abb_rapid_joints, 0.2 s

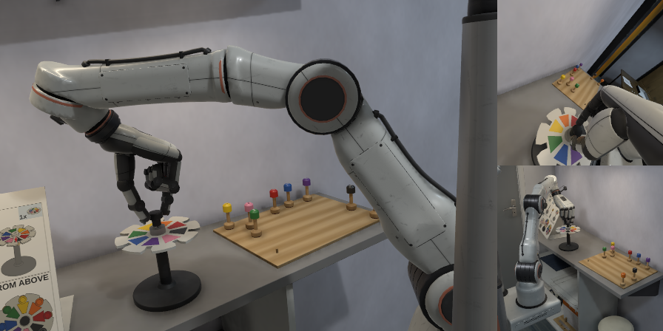R joints -47 25 65 -90 146 64, 512 303 190, 1 -1 -100, 14 -99 1, 13, tips 20 42 177, 22 88 179, 10 64 89, -14 61 80, -31 59 72. Torso joints 375. Base. Camera -256 548 469, 82 -51 -26, -55 -83 -10
MoveAbsJ [-46.6,24.9,64.8,-90.2,146.5,63.7], vmax, fine, tool0;
g_MoveTo 12.6;
Set_thumb [19.6,42.1,176.7];
Set_index [21.7,88.3,179.3];
Set_middle [9.5,63.7,88.7];
Set_ring [-14.0,60.6,79.8];
Set_little [-31.0,59.5,72.4];
Set_torso [374.9];
Set_base [0.0,0.0,0.0];

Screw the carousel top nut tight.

MoveAbsJ [-46.9,23.6,66.8,-87.0,142.0,64.6], vmax, fine, tool0;
g_MoveTo 14.1;
Set_thumb [20.2,40.8,176.6];
Set_index [21.7,90.2,178.6];
Set_middle [9.4,63.4,89.0];
Set_ring [-13.9,60.3,80.2];
Set_little [-30.2,59.1,72.8];
Set_base [0.1,-0.1,0.0];
